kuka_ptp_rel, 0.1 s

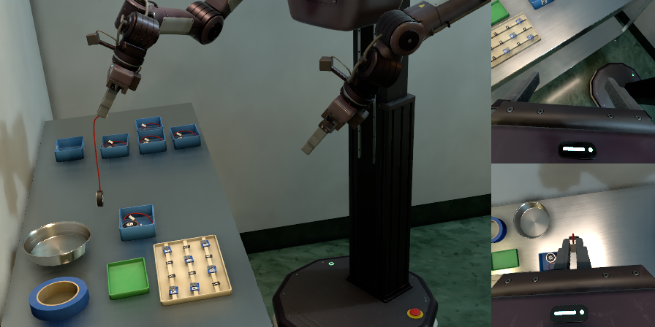R joints 53 4 -30 63 -54 -88 -76, 696 -104 265, 47 -25 -85, -47 -88 0, 9. L joints 64 98 -85 120 -42 19 -131, 393 299 226, 26 -56 -79, -91 -42 1, 110. Torso joints 846. Base. Camera 1286 1303 792, -52 -75 -42, -80 59 -7

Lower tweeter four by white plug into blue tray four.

R: PTP_REL {A1 -0.17, A2 0.60, A3 2.87, A4 1.23, A5 -2.69, A6 -0.81, A7 -1.56}
R: GRIP(0.0)
